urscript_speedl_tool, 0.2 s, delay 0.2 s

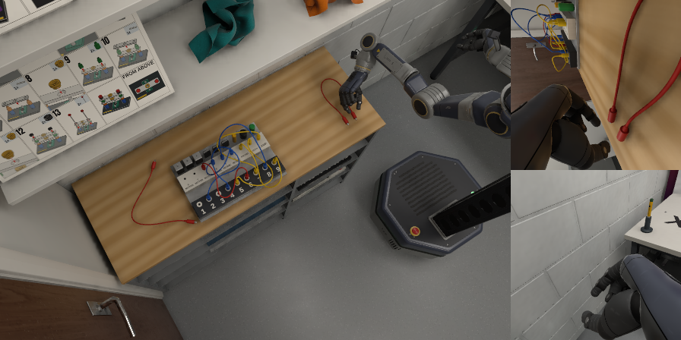R 737 1232 898, -55 74 40, 56 -3 83, 12, tips 15 28 124, 15 66 125, 7 44 74, -10 40 66, -21 39 59. L 376 1397 721, 30 66 -69, 92 0 39, 12, tips 15 -28 125, 15 -66 125, 7 -43 74, -10 -40 66, -22 -39 59. Base. Camera 1444, 1 95 32, 100 -1 0

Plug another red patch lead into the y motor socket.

speedl(in_tool([0.000, 0.000, 0.000, 0.00, 0.00, 0.00]), a=5) # right
rq_move(224) # right
set_thumb([0.000, 0.000, 0.000]) # right
set_index([0.000, 0.000, 0.000]) # right
set_middle([0.000, 0.000, 0.000]) # right
set_ring([0.000, 0.000, 0.000]) # right
set_little([0.000, 0.000, 0.000]) # right
speedl(in_tool([0.037, 0.021, 0.038, 0.00, 0.00, 0.00]), a=5) # left
rq_move(223) # left
set_thumb([0.000, 0.000, 0.000]) # left
set_index([0.000, 0.000, 0.000]) # left
set_middle([0.000, 0.000, 0.000]) # left
set_ring([0.000, 0.000, 0.000]) # left
set_little([0.000, 0.000, 0.000]) # left
set_base([0.000, 0.000, 0.00])
